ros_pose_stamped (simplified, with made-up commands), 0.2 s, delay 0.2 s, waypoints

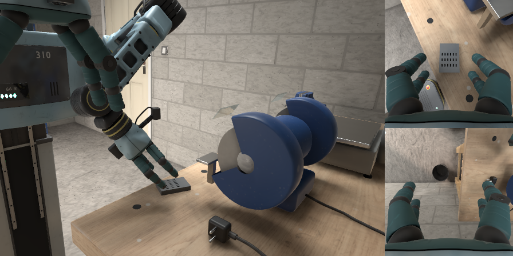R 552 -128 1150, 0 0 -100, 0 100 0, 112, tips 19 -66 131, 19 66 131, -19 66 131, -19 -66 131. L 420 154 937, 28 57 -77, 89 -45 0, 78, tips 19 47 131, 19 -47 131, -19 -47 131, -19 47 131. Camera 828 -237 1210, -60 74 -29, 77 64 4
right_pose: {position: {x: 0.5518, y: -0.1278, z: 1.1504}, orientation: {x: 0.000, y: -1.000, z: 0.000, w: 0.001}}
right_gripper: {position: 0.1117}
right_thumb: {thumb_x: 0.0186, thumb_y: -0.0658, thumb_z: 0.1312}
right_index: {index_x: 0.0186, index_y: 0.0657, index_z: 0.1312}
right_middle: {middle_x: -0.0186, middle_y: 0.0657, middle_z: 0.1312}
right_ring: {ring_x: -0.0186, ring_y: -0.0657, ring_z: 0.1312}
left_pose: {position: {x: 0.4196, y: 0.1537, z: 0.9370}, orientation: {x: -0.800, y: -0.494, z: -0.289, w: 0.181}}
left_gripper: {position: 0.0777}
left_thumb: {thumb_x: 0.0186, thumb_y: 0.0472, thumb_z: 0.1314}
left_index: {index_x: 0.0186, index_y: -0.0467, index_z: 0.1313}
left_middle: {middle_x: -0.0186, middle_y: -0.0467, middle_z: 0.1313}
left_ring: {ring_x: -0.0186, ring_y: 0.0467, ring_z: 0.1312}

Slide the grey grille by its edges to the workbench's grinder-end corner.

right_pose: {position: {x: 0.5520, y: -0.1281, z: 1.1503}, orientation: {x: 0.000, y: -1.000, z: 0.000, w: 0.001}}
left_pose: {position: {x: 0.4309, y: 0.1744, z: 0.9130}, orientation: {x: -0.800, y: -0.494, z: -0.289, w: 0.181}}
left_gripper: {position: 0.0722}
left_thumb: {thumb_x: 0.0186, thumb_y: 0.0430, thumb_z: 0.1309}
left_index: {index_x: 0.0186, index_y: -0.0417, index_z: 0.1308}
left_middle: {middle_x: -0.0186, middle_y: -0.0417, middle_z: 0.1308}
left_ring: {ring_x: -0.0186, ring_y: 0.0407, ring_z: 0.1312}
